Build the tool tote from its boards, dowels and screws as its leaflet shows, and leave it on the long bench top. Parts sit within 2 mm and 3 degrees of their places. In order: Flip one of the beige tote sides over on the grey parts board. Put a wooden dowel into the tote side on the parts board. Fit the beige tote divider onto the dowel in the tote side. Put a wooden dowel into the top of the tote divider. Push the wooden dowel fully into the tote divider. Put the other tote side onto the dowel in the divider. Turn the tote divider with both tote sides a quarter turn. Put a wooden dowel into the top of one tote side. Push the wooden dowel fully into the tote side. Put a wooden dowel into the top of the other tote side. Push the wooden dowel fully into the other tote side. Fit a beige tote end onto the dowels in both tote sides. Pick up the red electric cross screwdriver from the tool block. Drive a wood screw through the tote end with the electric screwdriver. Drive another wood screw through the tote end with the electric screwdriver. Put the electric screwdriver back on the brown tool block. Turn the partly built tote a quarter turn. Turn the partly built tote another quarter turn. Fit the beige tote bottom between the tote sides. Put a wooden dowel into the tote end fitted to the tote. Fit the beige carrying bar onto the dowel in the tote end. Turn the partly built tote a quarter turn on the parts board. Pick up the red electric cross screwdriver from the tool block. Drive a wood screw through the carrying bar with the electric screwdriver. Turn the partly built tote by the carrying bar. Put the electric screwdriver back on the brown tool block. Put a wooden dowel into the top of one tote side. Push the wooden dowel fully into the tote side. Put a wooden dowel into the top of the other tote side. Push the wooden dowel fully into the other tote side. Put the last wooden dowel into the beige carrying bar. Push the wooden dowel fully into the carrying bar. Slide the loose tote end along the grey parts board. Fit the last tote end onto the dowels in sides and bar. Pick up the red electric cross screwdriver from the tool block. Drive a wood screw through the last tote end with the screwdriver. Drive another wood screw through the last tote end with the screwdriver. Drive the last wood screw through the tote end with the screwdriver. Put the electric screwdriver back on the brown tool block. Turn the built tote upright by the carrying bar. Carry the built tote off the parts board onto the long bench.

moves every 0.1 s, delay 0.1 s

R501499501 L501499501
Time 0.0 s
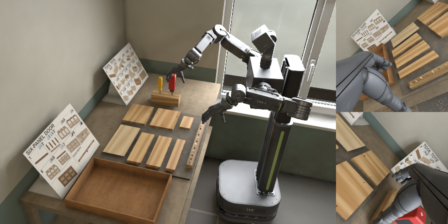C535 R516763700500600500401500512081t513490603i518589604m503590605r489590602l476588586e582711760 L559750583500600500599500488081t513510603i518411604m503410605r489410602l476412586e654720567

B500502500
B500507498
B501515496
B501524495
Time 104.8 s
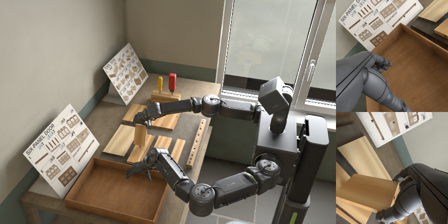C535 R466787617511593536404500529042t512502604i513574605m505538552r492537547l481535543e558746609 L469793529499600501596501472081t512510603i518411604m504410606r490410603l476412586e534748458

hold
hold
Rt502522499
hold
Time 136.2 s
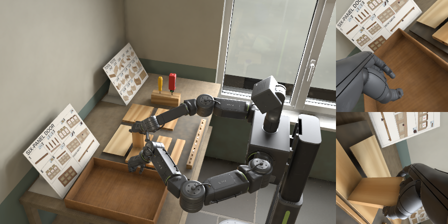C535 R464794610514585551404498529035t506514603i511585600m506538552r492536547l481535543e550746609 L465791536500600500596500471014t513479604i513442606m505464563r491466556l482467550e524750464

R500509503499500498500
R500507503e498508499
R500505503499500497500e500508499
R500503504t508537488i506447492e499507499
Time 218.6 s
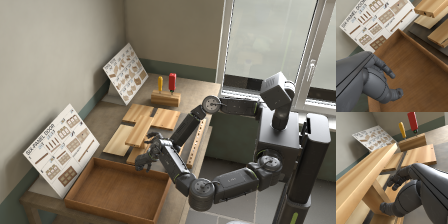C535 R475801607413543525527500596034t513516604i520562605m505563605r492534556l483533550e558741603 L474786534500600499596499471014t513479604i513442606m505464563r491466556l482467550e533744461

R487506504500500500500e501526501
R484507505e501529497
R484507506e501529494
R487506505500500500500e501524491
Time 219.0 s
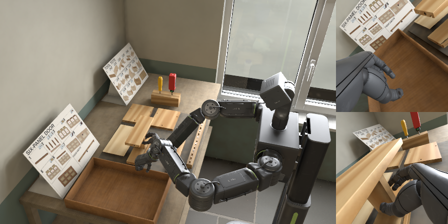C535 R470804608414544525528500596034t513516604i520562605m505563605r492534556l483533550e558748603 L473786534500600499596499471014t513479604i513442606m505464563r491466556l482467550e533744461

R492504504e501518493
R496502502e501512495
hold
hold
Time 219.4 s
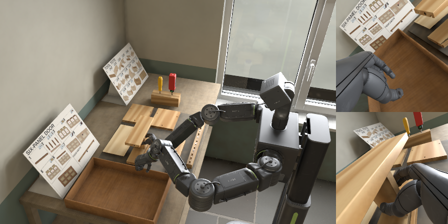C535 R466805609414544525528500596034t513516604i520562605m505563605r492534556l483533550e559754602 L473786534500600499596499471014t513479604i513442606m505464563r491466556l482467550e533744461

hold
Rt500503500i500498500m500498500l500499500
Rt500505500i500496500m500495500
Rt500505500i500496500
Rt500504500i500496500m500495500
Rt500504500i500496500m500495500
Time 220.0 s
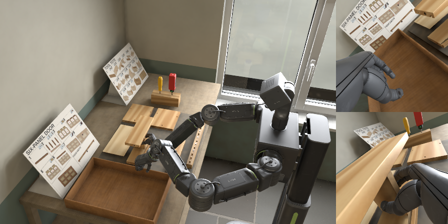C535 R466805609414544525527500596026t513520604i520559605m505559605r492534556l482533550e559754602 L473786534500600499596499471014t513479604i513442606m505464563r491466556l482467550e533744461

Ri500496500m500495500
Rt500504500i500496500m500495500
Ri500496500m500495500
Rt500504500i500496500m500495500
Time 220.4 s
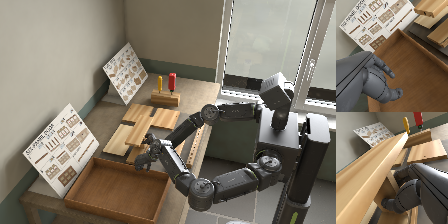C535 R466805609414544525527500596018t513524604i520555605m505554605r492534556l482532550e559754602 L474786534500600499596499471014t513479604i513442606m505464563r491466556l482467550e533744461

Rt500502500i500495500m500500499
Rt500501500i500499500m500498499
Rt502521492i498491496m499489495r500500499l500501499
Rt505539478i496481491m499480489r500500497l500500498
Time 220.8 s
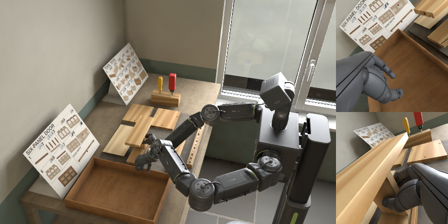C535 R466805609414544525528500596014t513525605i520551606m505552605r492534556l482532550e559754602 L474786534500600499596499471014t513479604i513442606m505464563r491466556l482467550e533744461

Rt508547464i495474486m498474484
Rl501500498
Ri499474486m499474483r500500498l501501498
Rt508545465r500500498
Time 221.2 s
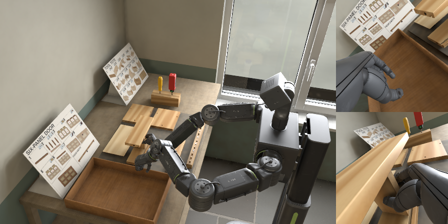C535 R466806609414544525527500596009t513529604i519550605m505550605r492534553l482533548e559755601 L473786534500600499596499471014t513479604i513442606m505464563r491466556l482467550e533744461

Rr500500498l500500498
hold
Rr500500498l500500498
hold
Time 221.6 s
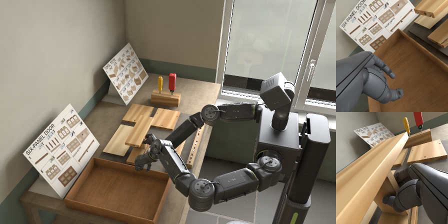C535 R466806609414544525528500596009t513529604i519550605m506550605r492534551l483533546e559755601 L473786534500600499596499471014t513479604i513442606m505464563r491466556l482467550e533744461

hold
Rr500501498l500501499
hold
hold
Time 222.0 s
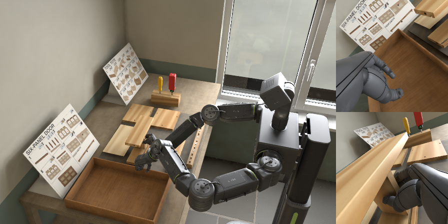C535 R466806609414544525528500596009t513529604i519550605m506550605r492534549l482534544e559755601 L473786534500600499596499471014t513479604i513442606m505464563r491466556l482467550e533744461

hold
hold
Rr499501499l500501499
hold
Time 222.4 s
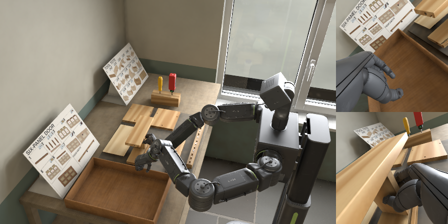C535 R466806609414544525528500596009t513529604i519550605m506550605r492535548l482534543e559755601 L473786534500600499596499471014t513479604i513442606m505464563r491466556l482467550e533744461

hold
hold
hold
hold
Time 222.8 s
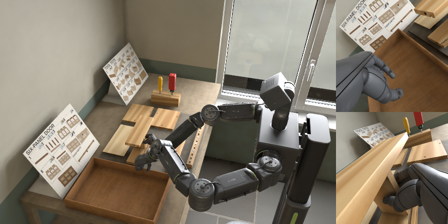C535 R466806609414544525528500596009t513529604i519550605m506550605r491536547l482535542e559755601 L473786534500600499596499471014t513479604i513442606m505464563r491466556l482467550e533744461

hold
R502496501
R502493501
R502487501e501499507
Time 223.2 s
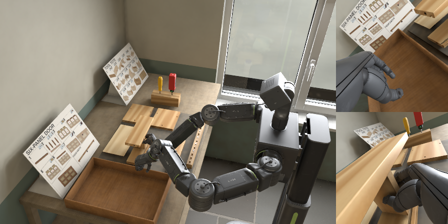C535 R466806609414544525527500596009t513529604i519550605m506550605r491536547l482535542e559754602 L473786534500600499596499471014t513479604i513442606m505464563r491466556l482467550e533744461

R502481500e501497509
R502476500e501496511
R502473501500500500500e500490509
R502472501e499482505
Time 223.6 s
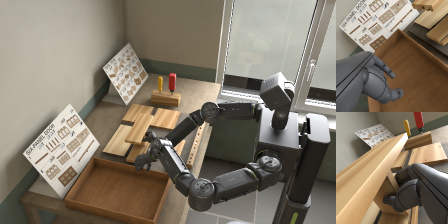C535 R466800609414544525528500596009t513529604i519550605m505550605r491536547l482535542e559753605 L473786534500600499596499471014t513479604i513442606m505464563r491466556l482467550e533744461

R502472501e500477503
R502472500e499476500
R502473500
R502475501497499500500e502478504
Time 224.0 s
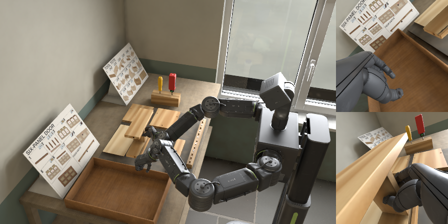C535 R466792609414544525527500596009t513529604i519550605m505550605r491536547l482535542e559745607 L473786534500600499596499471014t513479604i513442606m505464563r491466556l482467550e534744461

R503479501494497499500e501479507
R505484501490496498500
R506488502486494498500
R508493501482493497500t507545466
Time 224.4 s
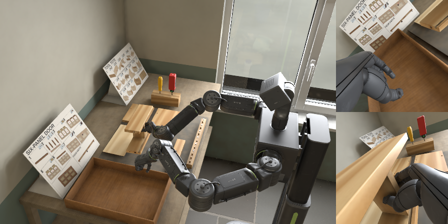C535 R466785609414546520525505597009t513529604i519550605m505550605r491536547l482535542e560737610 L473786534500600499596499471014t513479604i513442606m505464563r491466556l482467550e534744461

R508496502480492497500
R508497501479491497500
R508498502479491497500
R508497501478491497500
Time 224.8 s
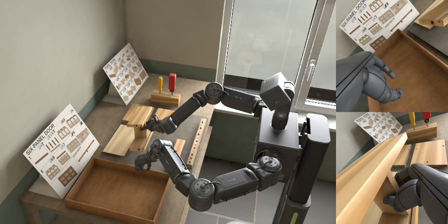C535 R468783609415552501517525595009t513529604i519550605m505550605r491536547l482535542e563733620 L473786534500600499596499471014t513479604i513442606m505464563r491466556l482467550e534744461

R508497501479491496500
R508497501479491496500
R507498502479491497500
R507499502478491497500
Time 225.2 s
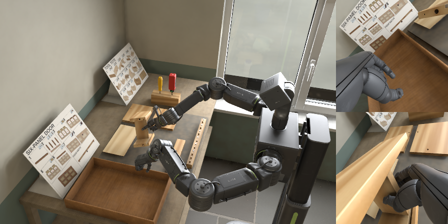C535 R471783608418553479509548587009t513529604i519550605m505550605r491536547l482535542e569732631 L473786534500600499596499471014t513479604i513442606m505464563r491466556l482467550e534744461

R507499502478491497500
R508499501479491496500
R508498501479491497500
R508499501479491497500
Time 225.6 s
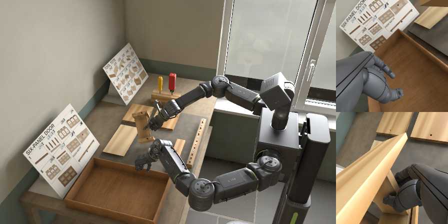C535 R472783608422549460503567575009t513529604i519550605m505550605r491536547l482535542e574735639 L473786534500600499596499471014t513479604i513442606m505464563r491466556l482467550e534744461

R507499501479491497500
R507500501479491497500
R507500500479491497500
R507500500479491497500
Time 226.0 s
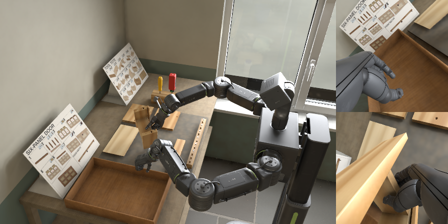C535 R475783607429539441499583556009t513529604i519550605m506550605r491536547l482535542e578740644 L474786534500600499596499471014t513479604i513442606m505464563r491466556l482467550e534744461

R507500500479491496500
R507500500479491496500
R507500500479491497500
R507501500479491497500
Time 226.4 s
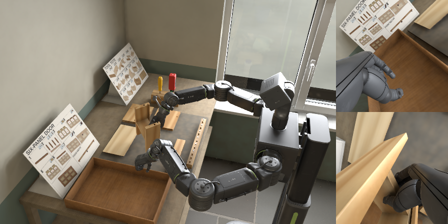C535 R477783607439523424499595530009t513529604i519551605m506550605r491536547l482535542e579747646 L474786534500600499596499471014t513479604i513442606m505464563r491466556l482467550e534744461

R506502499480492498500
R506505499483493498500
R505508498487495499500
R504512499492497499500
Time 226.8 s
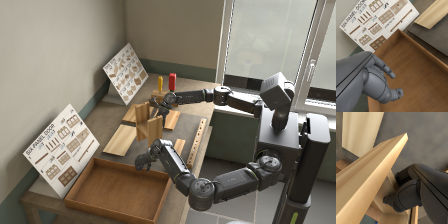C535 R479783606446508416500600509009t513529604i519551605m506551605r491536547l482535542e579755645 L474786534500600499596499471014t513479604i513442606m505464563r491466556l482467550e534744461

R503515499
R502516499
R502516499
R502512499
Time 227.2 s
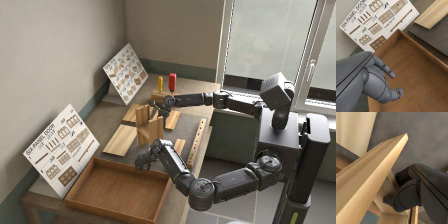C535 R480788606450500414501600499009t513529604i519551605m506551605r491536547l482535542e578759643 L474786534500600499596499471014t513479604i513442606m505464563r491466556l482467550e534744461

R502508500
hold
hold
hold
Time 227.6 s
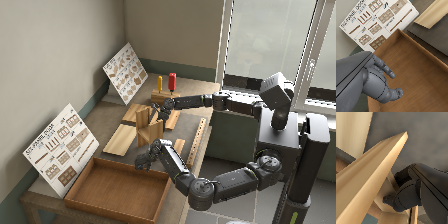C535 R480792606450500414501600500009t513529604i519550605m506551605r491536547l482535542e578761643 L474786534500600499596499471014t513479604i513442606m505464563r491466556l482467550e534744461

hold
R501500500t504540474i497479489m498478487
Rt501517494i499492497m499491496
Rt500499500i500501500m500501500
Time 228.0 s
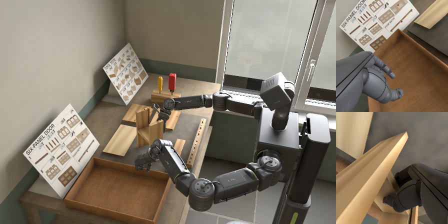C535 R480792606450500414501600500009t513529604i519550605m506550605r491536547l482535542e578761643 L474786534500600499596499471014t513479604i513442606m505464563r491466556l482467550e534744461

hold
Rt500499499i500502500m500502500
Rt500499499i500502500m500502500
Rt500496500i500505500m500505500r500500501l500500501
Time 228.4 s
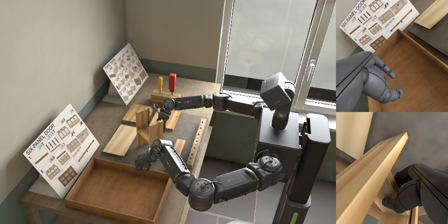C535 R480792606449500414501600500015t513525604i519552605m506552605r491536547l482535542e578761642 L474786534500600499596499471014t513479604i513442606m505464563r491466556l482467550e533744461

Rt500490500i500510500m500510500r500500503l500499503
Rm500508500r500499503l501497503
Rt500494500r500498505l500499503
Rr500499504l501498503
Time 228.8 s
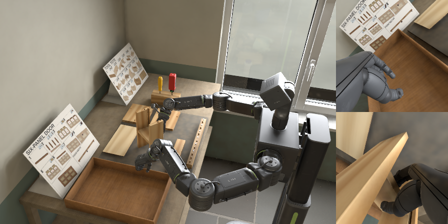C535 R480792606450500414501600500031t513517604i519561605m505561605r491535549l482534545e578761643 L474786534500600499596499471014t513479604i513442606m505464563r491466556l482467550e533744461

Rt500500501
R502499500i501500500r500500502l501499502
R503499502r500500502
R505499505l500500501
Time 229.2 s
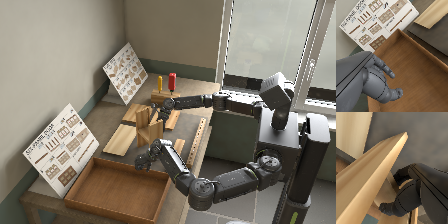C535 R480792606450500414501600500034t513516605i520563605m506562605r491534554l482532548e578761643 L474786534500600499596499471014t513479604i513442606m505464563r491466556l482467550e533744461

R508499511
R511499516r500500501l500501501
R512499519
R513499519500499500500
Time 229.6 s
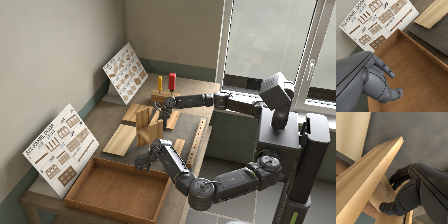C535 R482792610449500414501600500034t513516605i520563605m506562605r491534555l482532549e580761645 L474786534500600499596499471014t513479604i513442606m505464563r491466556l482467550e533744461

R511499516
R508499512
R505499506
hold
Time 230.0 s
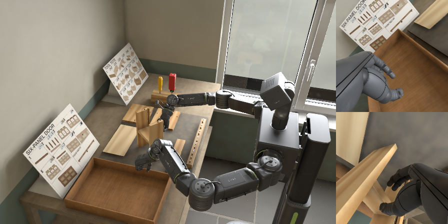C535 R485792615450500413501600500034t513516605i520563605m506562605r491534556l482533550e583761648 L474786534500600499596499471014t513479604i513442606m505464563r491466556l482467550e533744461

hold
hold
hold
hold
R501499499
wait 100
R504500502502499501500
R507500505504497502500
R513501509508494503500
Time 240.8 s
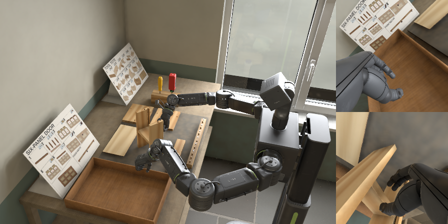C535 R486792616451501413500600501034t513516605i520563605m506562605r491534556l482533550e583761648 L474786534500600499596499471014t513479604i513442606m505464563r491466556l482467550e533744461

R518501513511491504500
R522502516514488506500
R525502519515486507500
R526503519516485507500
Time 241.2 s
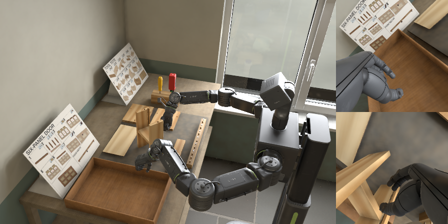C535 R492794620460510409494599514034t513516605i520563605m506562605r491534556l482533550e587760651 L474786534500600499596499471014t513479604i513442606m505464563r491466556l482467550e533744461

R527503519517485507500
R527503519517486507500
R527503519517486507500
R526503519517486507500
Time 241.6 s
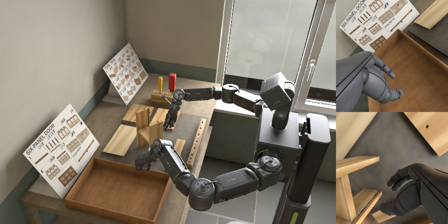C535 R501795627474526407482593531034t513516605i520563605m506562605r491534556l482533550e593757656 L474786534500600499596499471014t513479604i513442606m505464563r491466556l482467550e533744461

R526503519517485506500
R526503519517485506500
R527503518517485507500
R527503518517486507500
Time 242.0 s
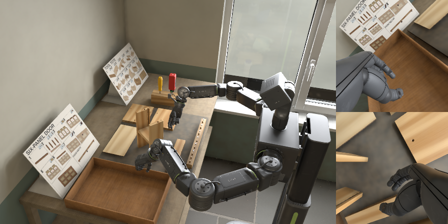C535 R510797634488544411469584545034t513516605i520563605m506562605r491534556l482533550e599755660 L474786534500600499596499471014t513479604i513442606m505464563r491466556l482467550e533744461

R527502518517486507500
R527502518517486507500
R527503517517485507500
R527503517517485506500
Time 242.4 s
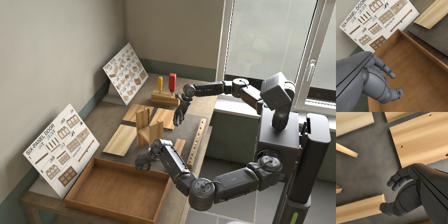C535 R520799641497560420454570555034t513516605i520563605m506562605r491534556l482533550e608753664 L474786534500600499596499471014t513479604i513442606m505464563r491466556l482467550e533744461

R527503517517485506500
R526503518517486506500e523492507
R526503517516486507500
R525503516515486507500
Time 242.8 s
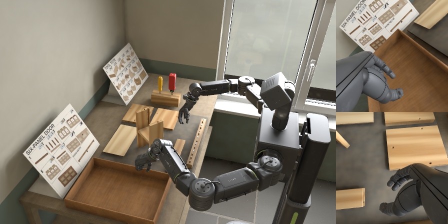C535 R529801647505576435439554558034t513516605i520563605m506562605r491534556l482533550e617751667 L474786534500600499596499471014t513479604i513442606m505464563r491466556l482467550e533744461

R524503514514487506500
R519502511511490504500
R513501508508494503500
R507501504
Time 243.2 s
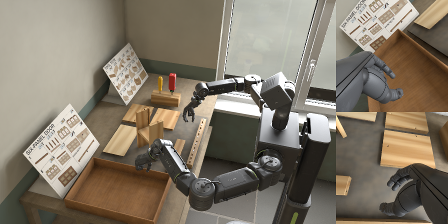C535 R537802653508585448428541556034t513516605i520563605m506562605r491534556l482533550e625749669 L474786534500600499596499471014t513479604i513442606m505464563r491466556l482467550e533744461

R503500501502498501500
R502500500501499500500
R501499499
R501499499
